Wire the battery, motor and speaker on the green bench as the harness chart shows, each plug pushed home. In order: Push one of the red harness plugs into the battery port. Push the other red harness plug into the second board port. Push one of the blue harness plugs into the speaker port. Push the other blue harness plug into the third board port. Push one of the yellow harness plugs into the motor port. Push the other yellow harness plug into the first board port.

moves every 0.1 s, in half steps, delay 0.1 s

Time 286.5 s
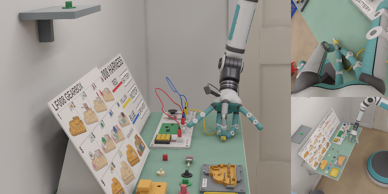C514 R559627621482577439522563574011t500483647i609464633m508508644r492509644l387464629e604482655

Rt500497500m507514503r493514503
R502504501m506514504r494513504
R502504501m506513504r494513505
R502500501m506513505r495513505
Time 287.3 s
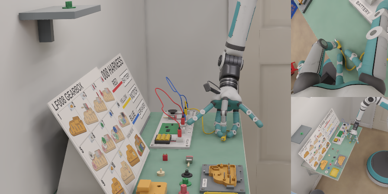C514 R560623621482577439522563574036t500480647i609464633m516525649r485525649l387464629e606479655

R502462501m498496500r502496500
R502476501m496491498r504491498
Rm496491497r504491497
Rm497494498r503494498
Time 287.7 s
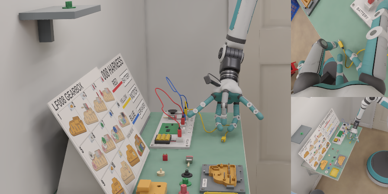C514 R560618621482577439522563574027t500480647i609464633m513518647r487518648l387464629e608475655

hold
hold
R501506496500502500500
R500514490500504500500
R497520486500506500500
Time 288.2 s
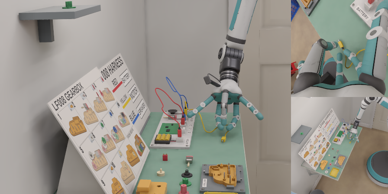C514 R560620620482577439523563574025t500480647i609464633m512517647r488517647l387464629e607476654

R497522488
R500520492502502501500
R501516498
R502512500
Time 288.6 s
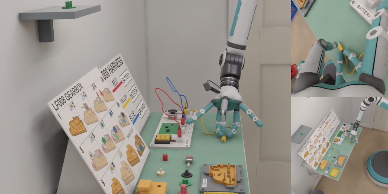C514 R559625618480578441524563574025t500480647i609464633m512517647r488517647l387464629e605480652

R502510501t500502500m499498500r501498500
R500506502t500505500m497496500r503496500
Rt500505500r503497500
R502504500t500505500m497498501r503497501
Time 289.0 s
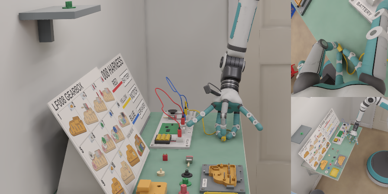C514 R559626618480578441524563574015t500484647i609464633m510512646r491511646l387464629e605481652

R502504500t500505500m500501501r503498501
Rt500503498i503499497m498499499r502499499l501500501
R502502500t500506496i500500499m495497497r504497497l504501504
Rt500506497i497501503m495496498r505497497l506502505
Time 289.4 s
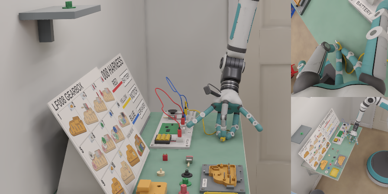C514 R559627618480578441524562574007t500489645i609465633m509509645r492508646l388464630e605481652

Ri495502504l506502505
Rt500502500i496501503m496499499r504499499l506502505
Rl506502505
Ri497501502m496499499l506502505
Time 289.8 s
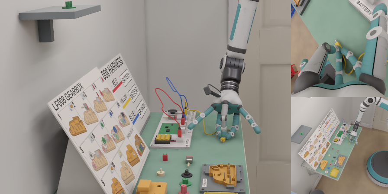C514 R559627618480578441524563574003t500493644i603466637m508507645r492506645l394466635e605481652

Ri497501502l506502504
R502494500i497501502r504499499
R502490500i497501502
R500482500i497501502l503501501
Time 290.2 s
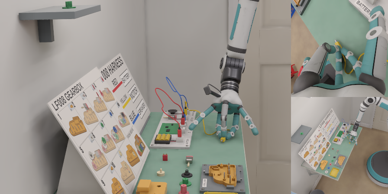C514 R559626618480578441524563574002t500493644i601467639m507507645r493506645l401468640e605481652

R500476502t500496503i511497492m499503501r501503501l488496491
R500476502i511497491
R502486501m498503501r501504501l488496491
Rm498502501r501502501l494498494
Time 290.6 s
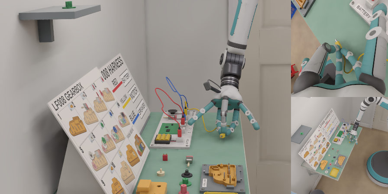C514 R559622618480578441524563574006t500489646i608465634m508509647r493509647l392465633e606477652

Ri503499498
Rm498500500
Rm498499499
Ri505498496m498498499
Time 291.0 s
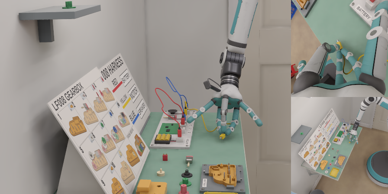C514 R559622618480578441524563574009t500489647i609465633m507511648r493510648l388464629e606477652

Rr502499499
hold
Rm498498498
Rm498498498r503499498
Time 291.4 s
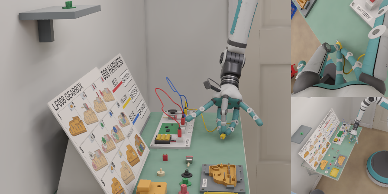C514 R559622618480578441524563574008t500489647i612464630m507510648r493510648l388464629e606477652

Rm498498498
R502504501r503499498
R502510501
R500512502r503499499
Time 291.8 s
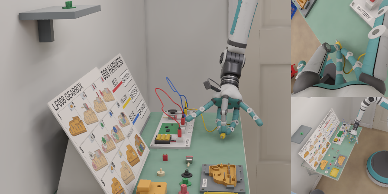C514 R559623618480578441524563574007t500489647i612464630m507509647r493509646l388464629e606479652

R500510500
R502506500m497499498
hold
Rm496499499
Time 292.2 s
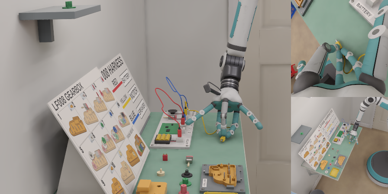C514 R559625618480578441524563574007t500489647i612464630m507509646r493509647l388464629e605480652

Rm496499499
hold
hold
Rr504499499
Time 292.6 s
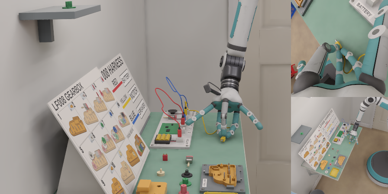C514 R559625618480578441524563574006t500489647i612464630m507509647r493509647l388464629e605480652

Rt500497500m498502499r502502499
Rt500493500m501506499r499506499
Rm502508499r498508499
Rm502507499r497507499
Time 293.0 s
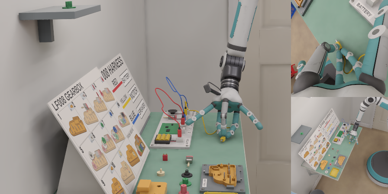C514 R559625618480578441524563574013t500485647i612464630m508512646r493512646l388464629e605480652

Rm502504500
Rm502501501r498501501
Rm502499501r498499501
Rr499498501
